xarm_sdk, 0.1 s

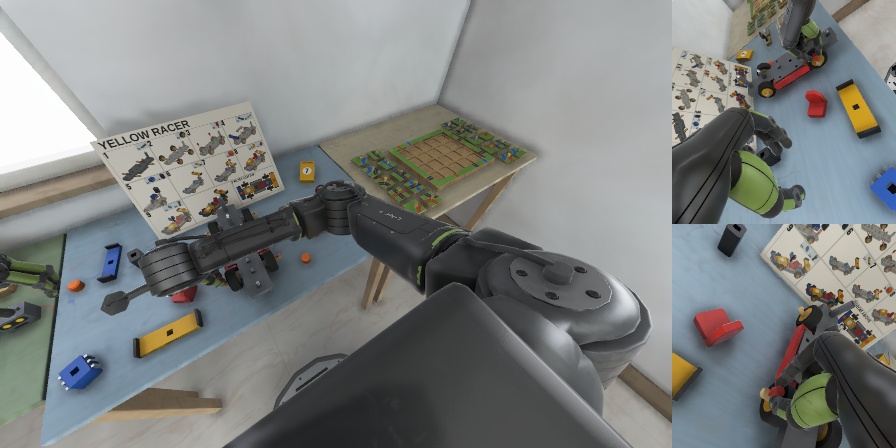R 434 75 82, -7 -12 -99, 100 0 -7, 2, tips 15 34 124, 16 57 126, 7 45 64, -10 41 58, -21 41 52. L 502 357 179, 1 1 -100, -20 98 1, 45, tips 15 -17 124, 23 -77 126, 6 -77 125, -10 -40 66, -21 -39 59. Base. Camera 87 -37 584, 53 -33 -78, -53 -85 0
right.set_servo_cartesian([433.7, 75.5, 81.6, -175.8, 6.7, 90.2])
right.set_gripper_position(21)
right.move_thumb(14.6, 33.6, 124.1)
right.move_index(15.9, 57.0, 125.8)
right.move_middle(6.6, 45.1, 64.2)
right.move_ring(-10.2, 41.4, 57.5)
right.move_little(-21.5, 40.8, 52.4)
left.set_servo_cartesian([502.4, 356.6, 179.0, 179.5, 0.5, -168.6])
left.set_gripper_position(396)
left.move_thumb(15.1, -16.9, 124.2)
left.move_index(23.3, -76.6, 125.8)
left.move_middle(6.3, -76.5, 125.4)
left.move_ring(-10.1, -40.4, 66.2)
left.move_little(-21.4, -39.2, 59.5)
base.move(0.0, 0.0, 0.0)

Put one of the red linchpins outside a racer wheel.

right.set_servo_cartesian([433.1, 74.1, 78.4, -175.7, 4.0, 90.2])
right.set_gripper_position(0)
right.move_thumb(15.9, 41.3, 122.0)
right.move_index(16.9, 48.2, 122.9)
right.move_middle(6.5, 45.0, 64.0)
right.move_ring(-10.4, 41.6, 57.2)
right.move_little(-20.9, 40.0, 53.0)
left.set_servo_cartesian([502.4, 356.5, 179.0, 179.5, 0.5, -168.6])
left.move_thumb(15.4, -16.8, 124.9)
left.move_index(23.3, -76.0, 125.5)
left.move_middle(6.3, -76.2, 125.3)
left.move_ring(-10.1, -40.4, 65.7)
left.move_little(-20.7, -39.1, 59.6)
base.move(0.0, 0.1, 0.0)
